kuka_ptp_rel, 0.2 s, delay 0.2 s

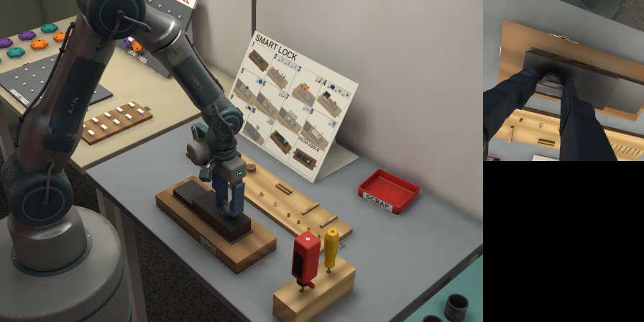R joints 26 24 127 1 29 -15, 404 -183 111, -1 1 -100, 20 98 1, 36. Torso joints 249. Camera -527 -959 1158, 63 49 -61, 61 -79 -1

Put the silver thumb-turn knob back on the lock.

PTP_REL {A1 -0.07, A2 0.31, A3 0.07, A4 0.01, A5 -0.37, A6 0.07}
GRIP(0.0)
